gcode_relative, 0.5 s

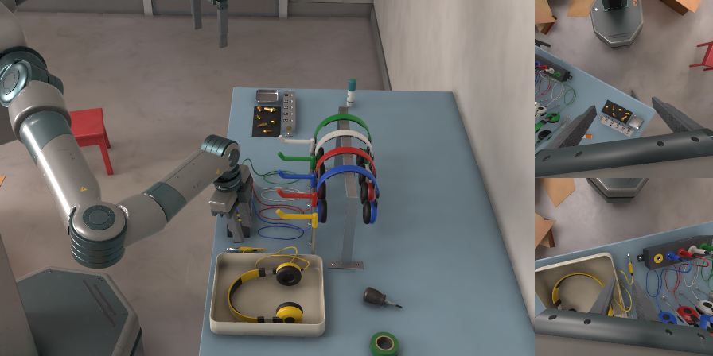R 404 -571 112, 21 -1 -98, 83 53 17, 39. L 663 -25 332, 0 0 -100, 0 100 0, 128. Camera -265 -1598 1257, 46 63 -63, 81 -58 1

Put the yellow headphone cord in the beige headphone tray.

T1 G91 G1 X19.9 Y16.1 Z-7.9 A-0.1 B9.1 C15.3 S35.8
T2 G91 G1 X0.4 Y-0.2 Z-0.2
